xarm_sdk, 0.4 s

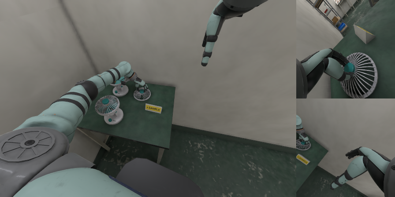R 405 -3 467, 0 0 -100, 100 0 0, 81, tips 13 -10 103, 18 89 104, 3 90 105. L 585 293 44, 0 0 -100, -25 97 0, 28, tips 12 -18 104, 18 -58 105, 3 -58 105. Base. Camera 117 32 594, 58 26 -77, 37 -93 -4
right.set_servo_cartesian([404.5, -2.6, 467.2, -179.8, -0.1, 90.0])
right.set_gripper_position(850)
right.move_thumb(12.6, -10.3, 103.3)
right.move_index(17.8, 89.0, 104.3)
right.move_middle(3.4, 89.6, 105.3)
left.set_servo_cartesian([584.9, 292.7, 44.2, 179.9, 0.0, -165.5])
left.set_gripper_position(292)
left.move_thumb(12.5, -18.0, 104.5)
left.move_index(17.7, -58.2, 105.5)
left.move_middle(3.4, -58.4, 105.2)
base.move(0.0, 0.0, 0.0)

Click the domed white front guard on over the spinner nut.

right.set_servo_cartesian([405.2, -2.6, 466.9, -179.8, -0.1, 90.0])
left.set_servo_cartesian([585.9, 292.8, 99.1, 180.0, 0.0, -159.2])
left.set_gripper_position(138)
left.move_thumb(14.4, -39.3, 98.7)
left.move_index(16.7, -43.3, 101.5)
left.move_middle(3.6, -53.0, 103.9)
